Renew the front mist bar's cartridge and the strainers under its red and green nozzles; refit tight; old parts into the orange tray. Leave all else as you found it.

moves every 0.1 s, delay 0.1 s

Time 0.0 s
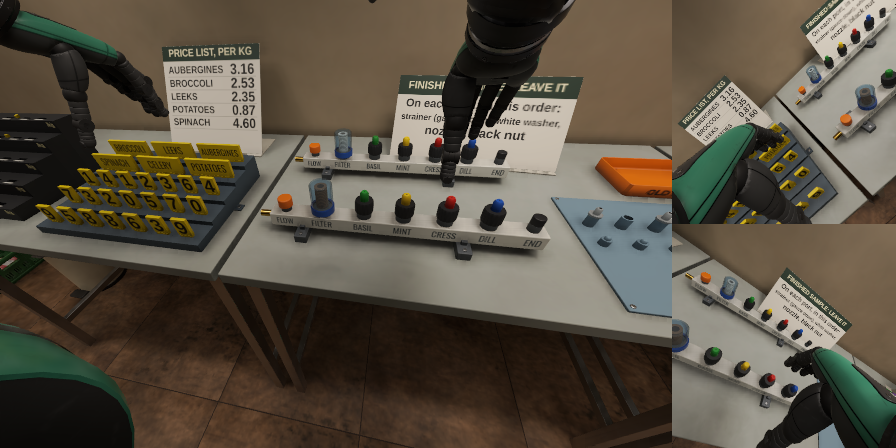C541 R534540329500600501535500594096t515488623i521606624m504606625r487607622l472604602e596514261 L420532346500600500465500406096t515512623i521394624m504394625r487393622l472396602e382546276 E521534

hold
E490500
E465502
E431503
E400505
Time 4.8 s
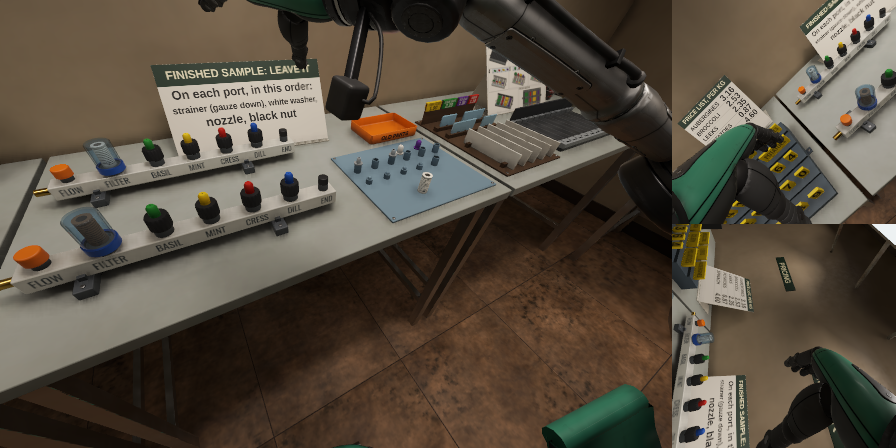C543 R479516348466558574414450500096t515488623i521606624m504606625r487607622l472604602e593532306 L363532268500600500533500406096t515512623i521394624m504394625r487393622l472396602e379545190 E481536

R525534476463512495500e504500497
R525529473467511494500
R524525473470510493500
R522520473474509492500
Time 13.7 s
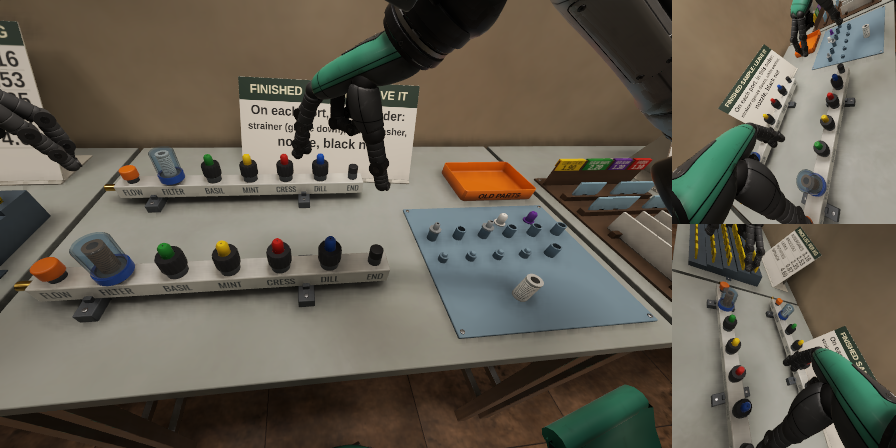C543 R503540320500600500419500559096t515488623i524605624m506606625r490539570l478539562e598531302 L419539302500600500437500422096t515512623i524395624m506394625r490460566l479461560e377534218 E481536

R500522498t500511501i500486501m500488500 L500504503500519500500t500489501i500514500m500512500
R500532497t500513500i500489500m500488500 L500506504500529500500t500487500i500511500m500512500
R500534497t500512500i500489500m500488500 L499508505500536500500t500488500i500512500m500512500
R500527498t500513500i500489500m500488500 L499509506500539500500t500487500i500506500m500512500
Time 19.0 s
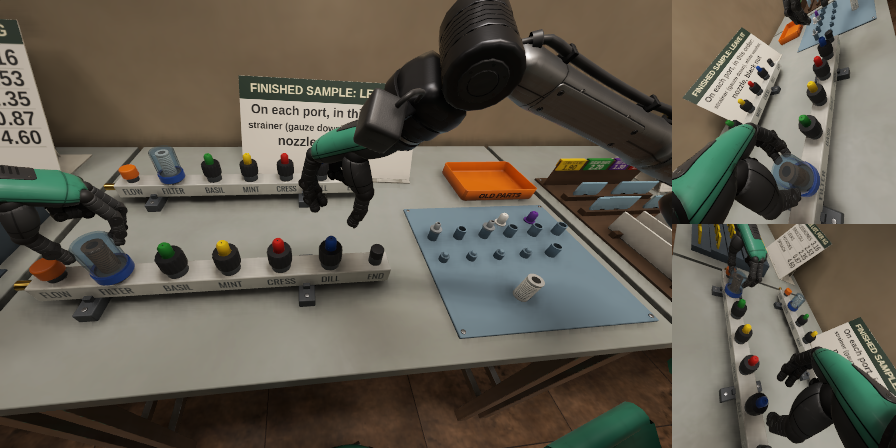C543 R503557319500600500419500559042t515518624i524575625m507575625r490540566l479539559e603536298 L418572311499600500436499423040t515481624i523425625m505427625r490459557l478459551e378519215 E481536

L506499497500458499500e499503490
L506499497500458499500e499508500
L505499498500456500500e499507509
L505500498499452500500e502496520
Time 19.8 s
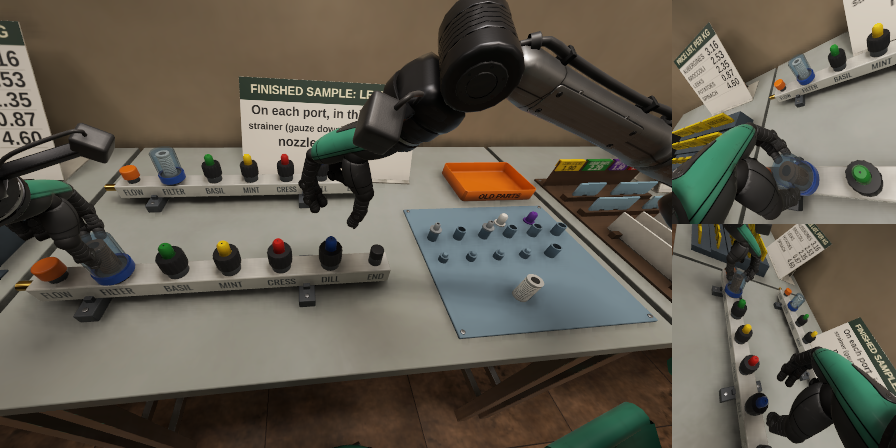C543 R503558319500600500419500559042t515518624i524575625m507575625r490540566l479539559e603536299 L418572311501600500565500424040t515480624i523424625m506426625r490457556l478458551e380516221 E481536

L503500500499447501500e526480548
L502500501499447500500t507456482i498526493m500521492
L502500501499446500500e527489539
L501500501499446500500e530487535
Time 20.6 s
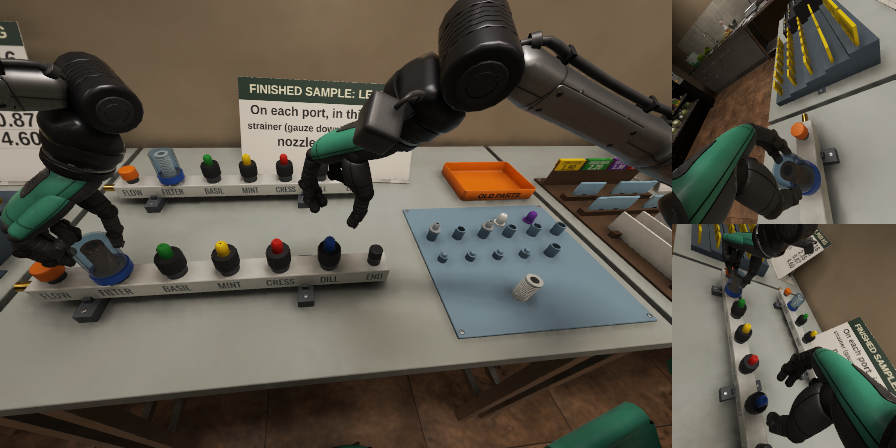C543 R502558319500600500419500559042t515518624i524575625m507575625r490540566l479539559e603536298 L419572310500600500588500548040t517480624i525425625m506426625r490457556l478458551e399504252 E481536

hold
Lt506457482i496524493m499519493
hold
Lt504466489i498519495m499515495
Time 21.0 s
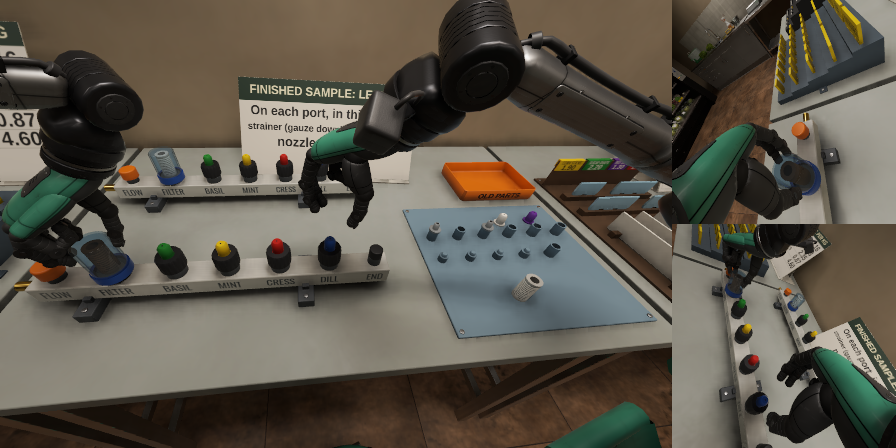C543 R502558319500600500419500559042t515518624i524575625m507575625r490540566l479539559e603536299 L419572310500600500587500549040t517480624i524424625m506426625r490457556l478458551e399504252 E481536

L499500500500501500500t501488498i500507499m501505499
L499500500500504500500t499500500i502500500m501499500
L499499501500508500500t499501500i501499500m501498500
L500500501500513500500t500501500i501498500m500498500
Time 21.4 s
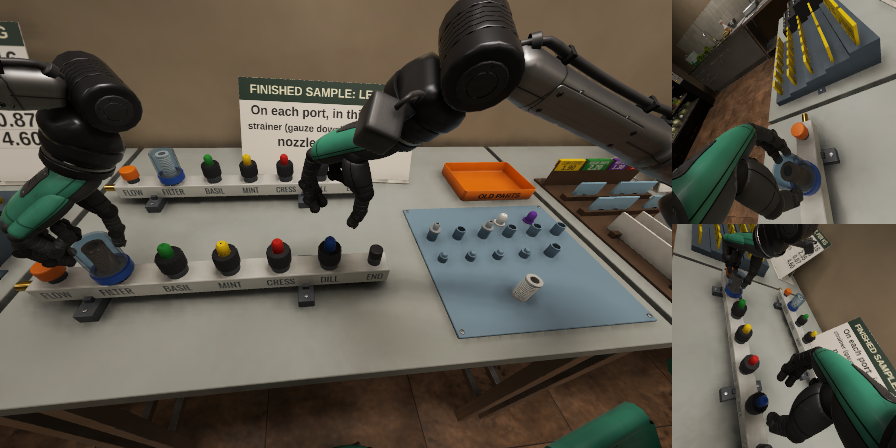C543 R502558319500600500419500559042t515518624i524575625m507575625r490540566l479539559e603536299 L419572311500600500590500543044t517483625i525423625m506425625r490457556l478458551e399504252 E481536

L500500500500522500500t500501500i500498500m500498500
L500500500501531500500t500505499i500495500m500495500r500501501l500501501e490494483
L501499499501540500500t499507499i499495500m500493500r500503503l501503503
L501499499500548500500t499504500i499498500r500502506l500501504
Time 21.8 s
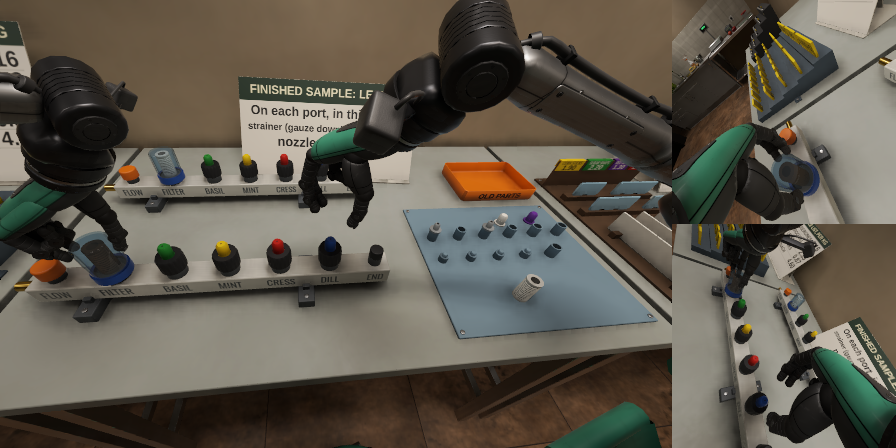C543 R502558319500600500419500559042t515518624i524575625m507575625r490540566l479539559e603537298 L419572311500600500600500509050t517486624i525420625m506421625r490458556l478459551e396503247 E481536

L501500499500551500500t499500500i499502500m500499500r500501504l501501503e475506462
L501500499501552499500m500503500r500500503l501500505
L501500499501552499500t499498500r500500502e474518453
L501500499501552500500e475530454
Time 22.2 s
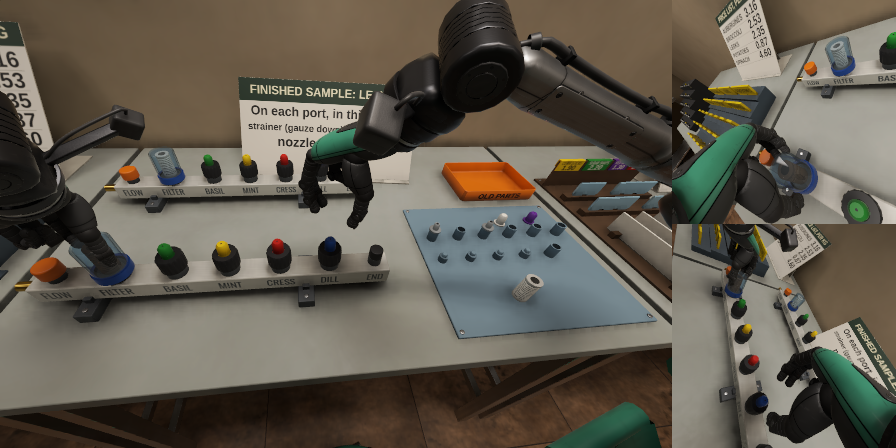C543 R503558319500600500419500559042t515518624i524575625m507575625r490540566l479539559e603537298 L419572311500600500579500438053t516488624i524420625m506419625r490460562l479461556e386505232 E481536

L501499500501552500500r500500502l500500502
L501499500501552499500r500500502l500500502
L500499500501549499500
L499499500502546499500m501502500r500500502
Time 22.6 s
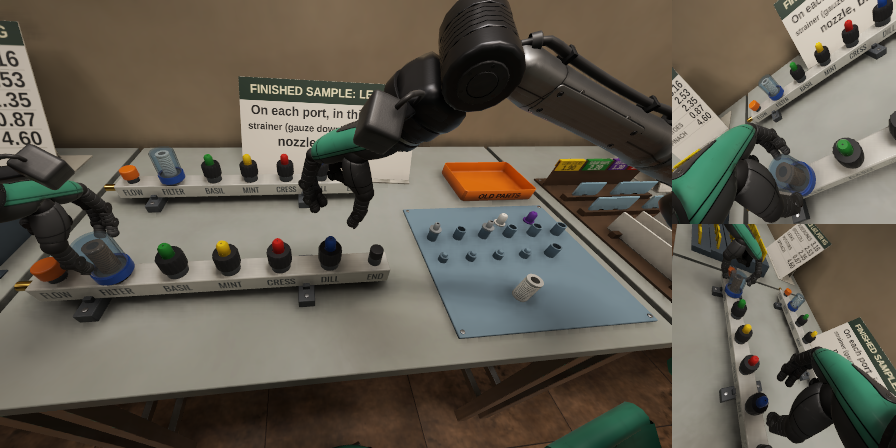C543 R503557319500600500419500559042t515518624i524575625m507575625r490540566l479539559e603536298 L419572310500600499513499401052t515487624i524420625m506419625r490460564l479461559e378517214 E481536

L499499500502545499500
L499500501501545500500m500500501
L498500501500546500500m500499500e499509515
L498500501500548500500
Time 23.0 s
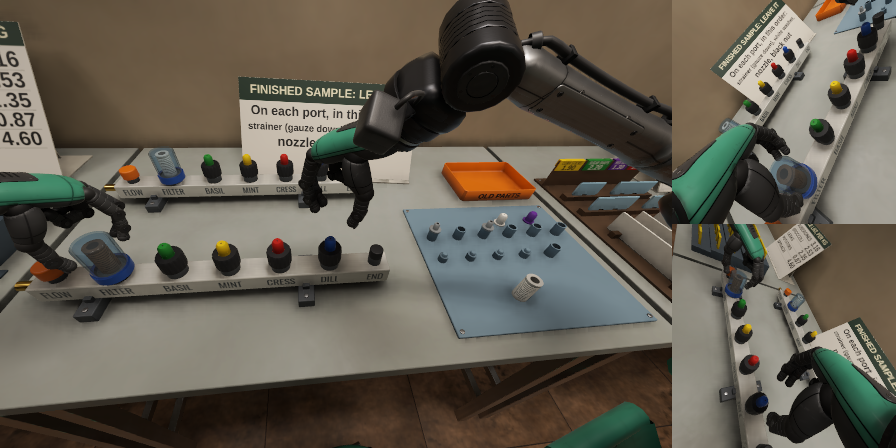C543 R503557319500600500419500559042t515518624i524575625m507575625r490540566l479539559e603536299 L419572311499600500448500415051t515487624i524420625m506420626r490460566l479461560e377523211 E481536

L499500500500551500500
L500499500500552500500
L500500500500552500500
L500500501500553500500e515498546
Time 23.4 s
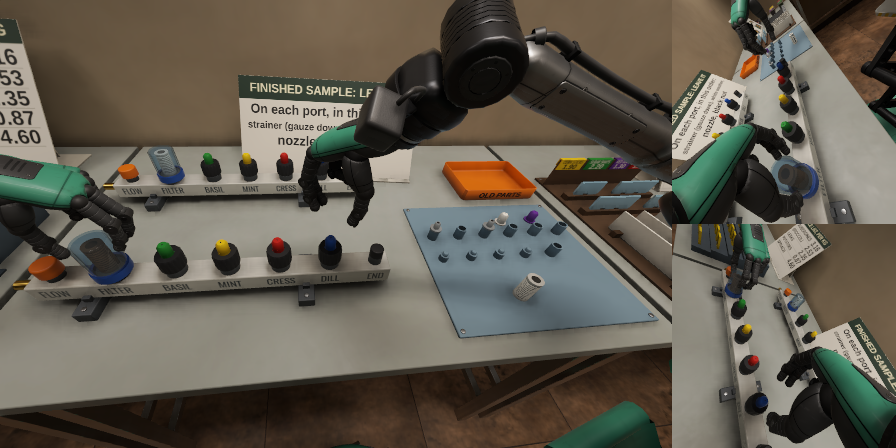C543 R503557318500600500419500559042t515518624i524575625m507575625r490540566l479539559e603536299 L419571310500600500404500473052t515487624i524420625m507420625r490460566l479461560e378524223 E481536

L500500500500553500500
L500500500500552501500e522496545
L500501500500552501500e524493540
L500500500500553501500
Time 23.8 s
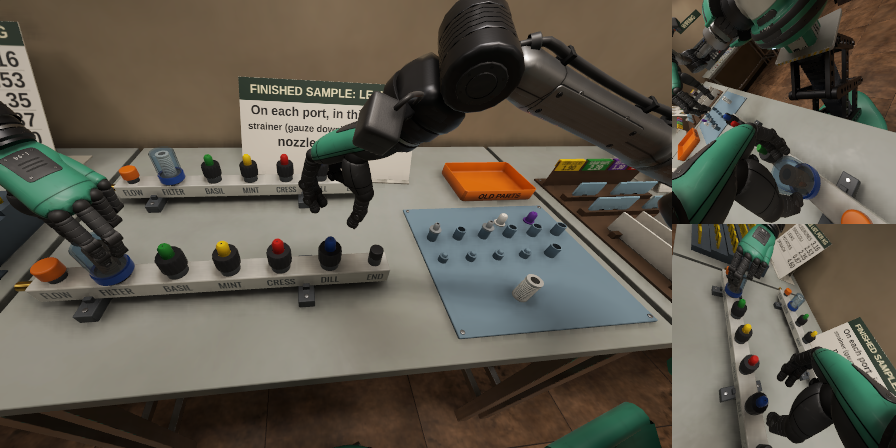C543 R502558319500600500419500559042t515518624i524575625m507575625r490540566l479539559e603537299 L419572311501600500413500549052t515487624i524420625m507420625r490460566l479461560e385525242 E481536

L500500500500553502500e523495529
L499500500501552502500t500499500e523481523
L498500500500543502500e521474515
L499499499500523501500
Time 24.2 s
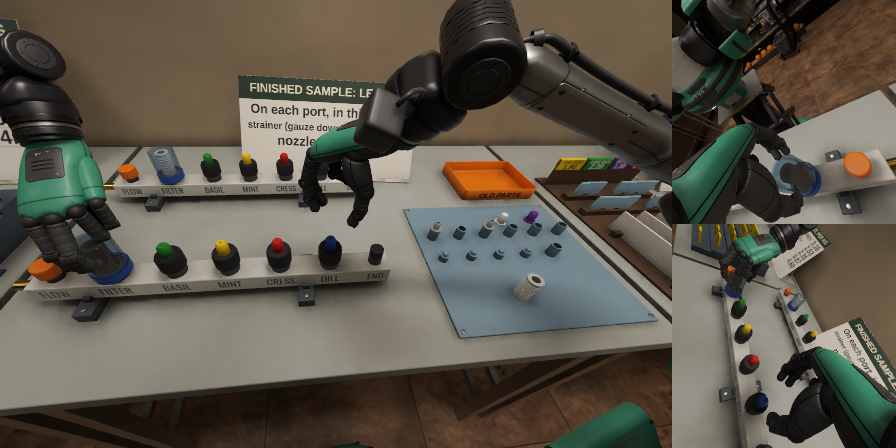C544 R503557318500600500419500559042t515518624i524575625m507575625r490540566l479539559e603536298 L419572310501600501471500596052t515487624i524420625m507420625r490460566l479461560e395520255 E481536

L499499499500507501500
hold
hold
hold
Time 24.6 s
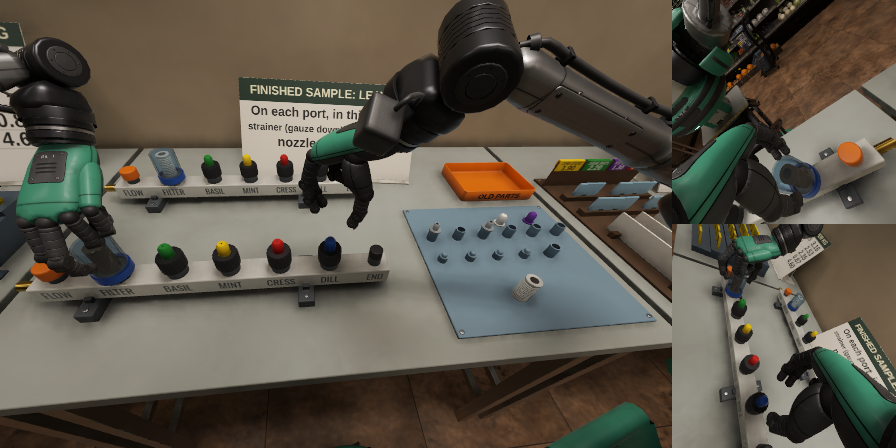C543 R503558319500600500419500559042t515518624i524575625m507575625r490540566l479539559e603537299 L419572311500600500483500599051t515486624i524420625m507420625r490460566l479461560e398516257 E481536

L501499500
hold
hold
L500499500
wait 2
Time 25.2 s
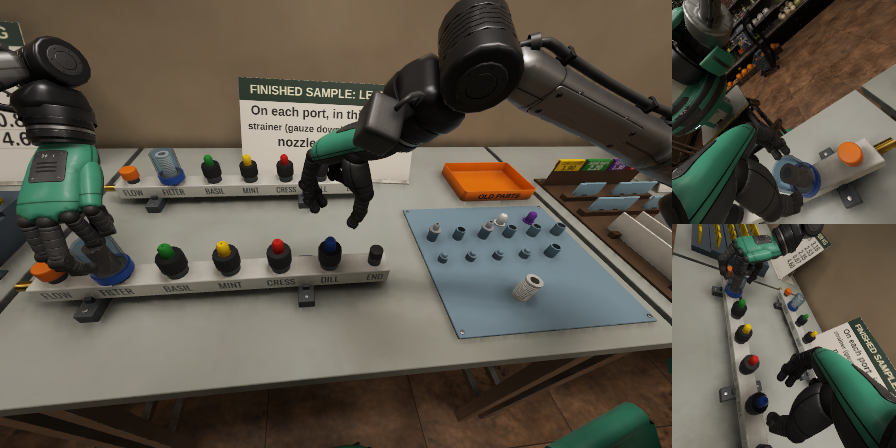C543 R502558319500600500419500559042t515518624i524575625m507575625r490540566l479539559e603537298 L419572311500600500483500599051t515486624i524420625m507420625r490460566l479461560e398516257 E481536

hold
L500500499500499500500t500495500i500505500m500505500
L500500499500497500500t500489500i500511500m500511500
L500500500500492500500t500495500i500502500m500502500
L500500500500487500500t501482497i499505499m499505498r500500498l500500498e497499496
L500500499500479500500t504466490i498514496m499512495r500500497
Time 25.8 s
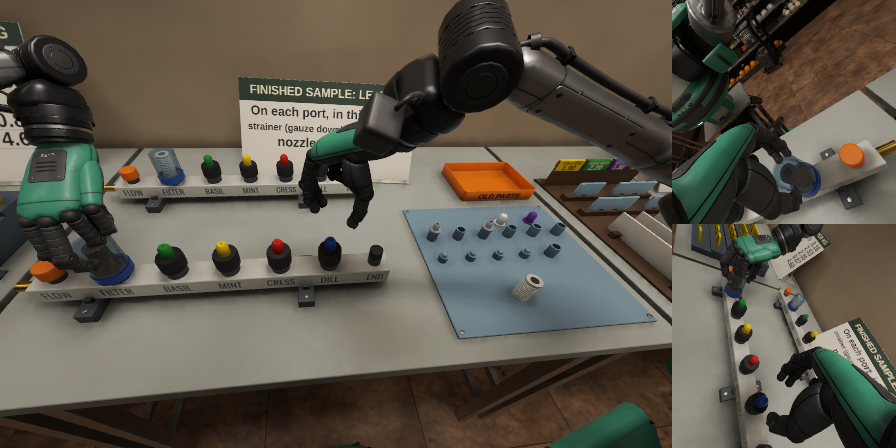C543 R502558319500600500419500559042t515518624i524575625m507575625r490540566l479539559e603536298 L419572311500600500477500597043t514484625i524425626m507426626r490460566l479461560e397517256 E481536

L501499499500470500500t506456483i498521494m499518493l501500497
L501499499500459499500r500500497e484501482
L501499498500451499500t507455482i498524493m500521493r500500497l501499497
Re500500500 L501499497500448499500e477500466
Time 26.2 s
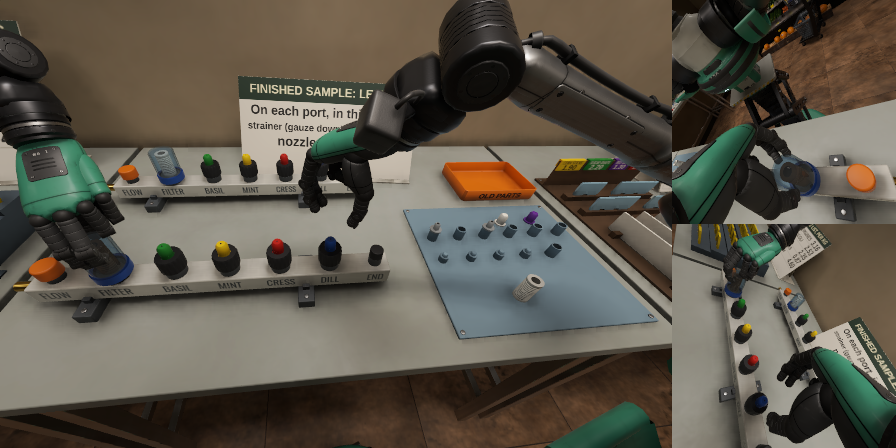C543 R503558319500600500419500559042t515518624i524575625m507575625r490540566l479539559e603536298 L419572311499600500438499579040t514481624i524425625m506426624r491460563l479461557e393517251 E481536

L501499498500448499500r499500497l500500498
L501499498500448499500t508454481m499520493l500500498
L501499498500447499500t509454481r500499497l500500498
L502499497500447499500
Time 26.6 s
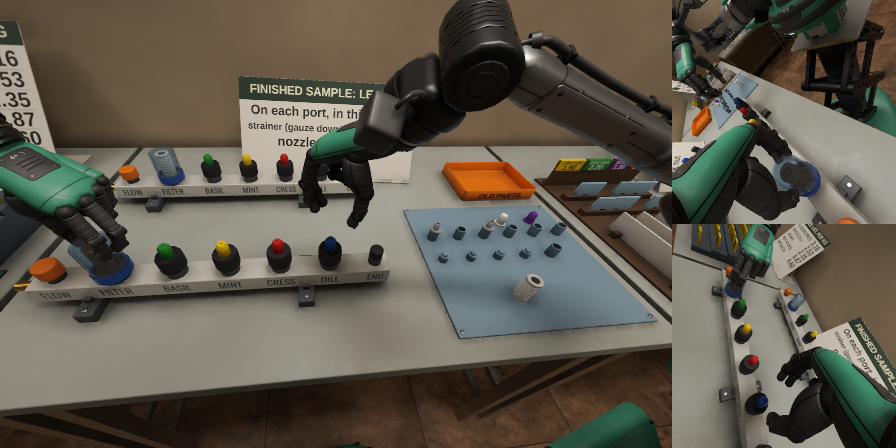C543 R503558319500600500419500559042t515518624i524575625m507575625r490540566l479539559e603536298 L419572311499600500401499514040t512481624i525426625m507427625r490460559l479460554e384517236 E481536

L503499497500448498500t510455482r500499498l500499498
L503498498500449498500
L504498498500450499500t511456483i496522494m499519493r499499499e495500465
L505498497500453499500e498497473
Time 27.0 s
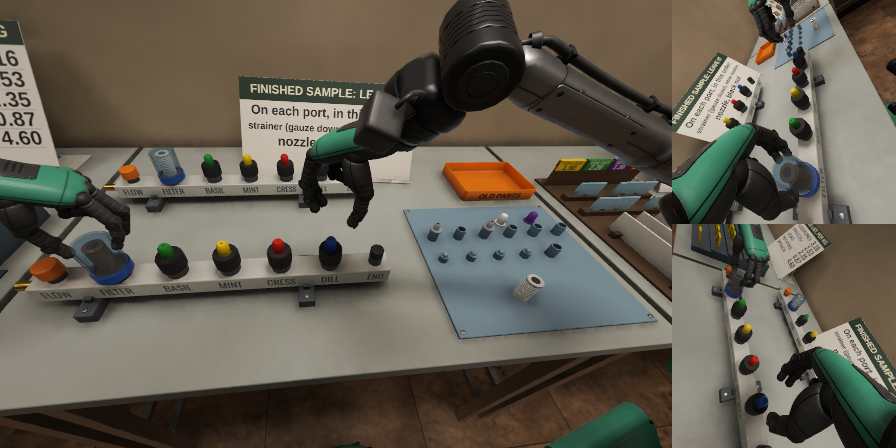C543 R503558319500600500419500559042t515518624i524575625m507575625r490540566l479539559e603536298 L418572311499600500419499441040t512481624i525426625m506426625r490459557l479459552e378519217 E481536

L505498497500456499500e499498482
L505499497500456499500t511457483r500498499l500499499e499503491
L506499497500455499500e499508502
L505499498500454500500t511456482i498524493m500520493e499506511
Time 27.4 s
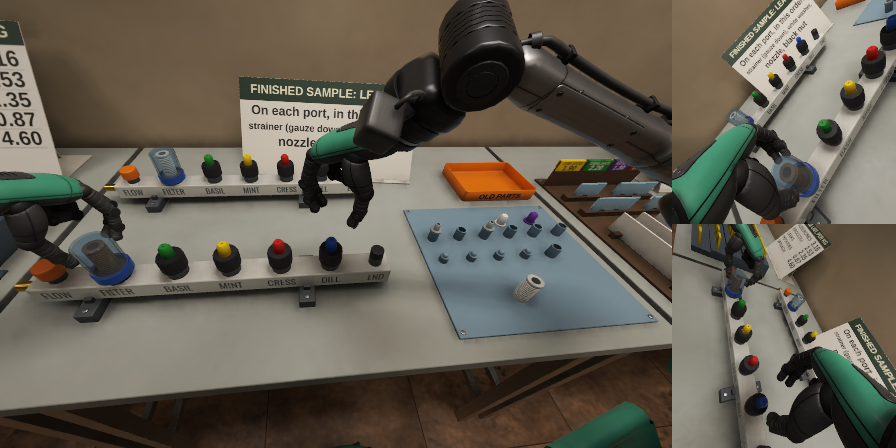C543 R503558319500600500419500559042t515518624i524575625m507575625r490540566l479539559e603536298 L418572311500600499475499403040t512481624i523425625m505426625r490458556l478459551e378519209 E481536

L505499498499452500500
L505499498499449500500t510456481i498526492m500521492
L505500499499448501500
L505500499499448501500e518478548
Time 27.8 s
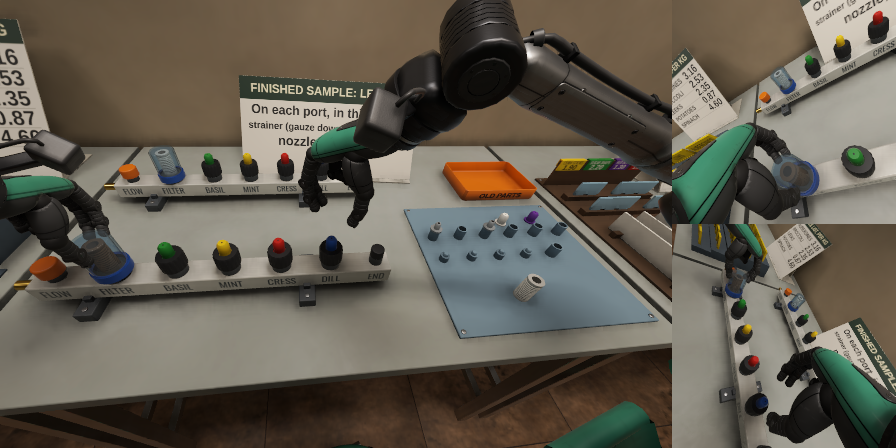C543 R503557318500600500419500559042t515518624i524575625m507575625r490540566l479539559e603536298 L418571310501600500545499411040t515480624i523424625m505426625r490457556l478458551e379518218 E481536

L504500500499447501500e523477549
L503499500499447501500e527479547
L503499500499447501500
L502499501499448500500t504457482e527491538
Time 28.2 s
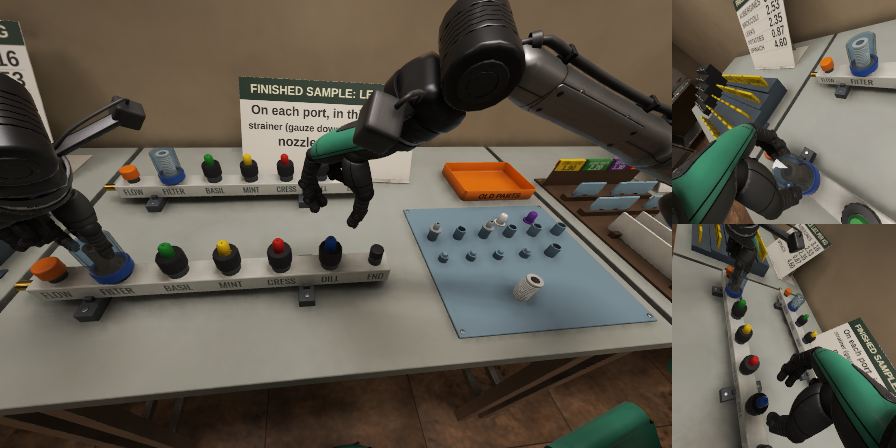C543 R503557319500600500419500559042t515518624i524575625m507575625r490540566l479539559e603536299 L418571310500600501595500468040t518480624i523424625m505426624r490457556l478458551e387509238 E481536

L501499501499448500500e530485532
L501499501500453500500e527485524
L501499501500472500500
L500499500500490500500
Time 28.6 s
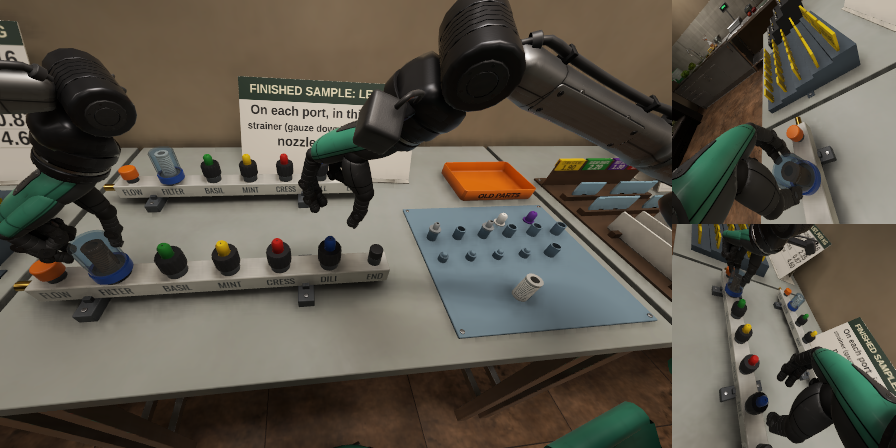C543 R503557319500600500419500559042t515518624i524575625m507575625r490540566l479539559e603536298 L419571310500600500591500541040t518480624i523424625m505427624r490457556l478458551e398504251 E481536

hold
Lt503456482m500520493
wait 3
L500499500500501500500t501460485i499524494m500518494
L500499500500503500500t500481496i500511498m501508498
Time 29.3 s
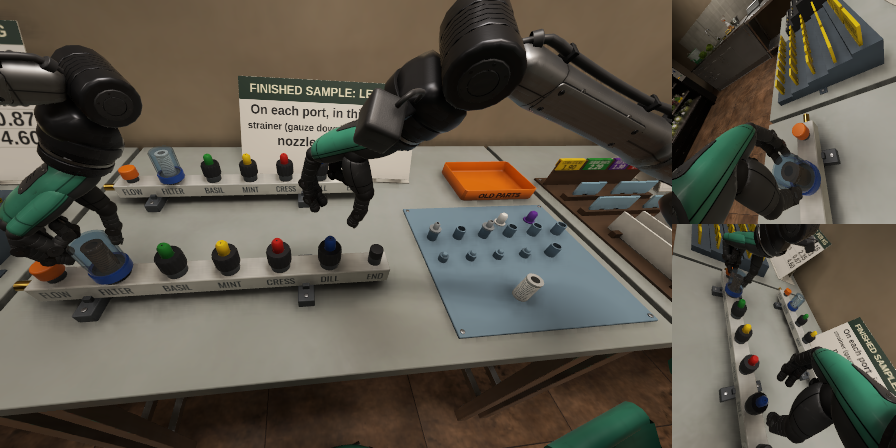C543 R503557318500600500419500559042t515518624i524575625m507575625r490540566l479539559e603536298 L419571310500600500588500548040t517480624i523424625m505427624r490457556l478458551e400504252 E481536

L500499500500508500500t500501500i499500500m501500500
L500499500500514500500i499499500m500499500
L501499500500522500500t501501500i499498500m499499500
L501500500500530500500t500501500i500498500m499498500e490495484
